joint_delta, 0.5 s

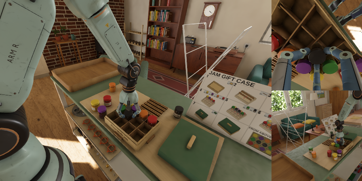R joints 5 19 122 1 32 -111, 388 -36 79, -1 0 -100, -26 97 0, 44, tips 0 -29 146, 27 15 146, -25 15 146. Torso joints 283. Base. Camera 60 -373 533, 62 56 -55, 68 -73 4

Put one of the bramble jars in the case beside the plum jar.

R543526377506597454529t500485500i512508500m487508500
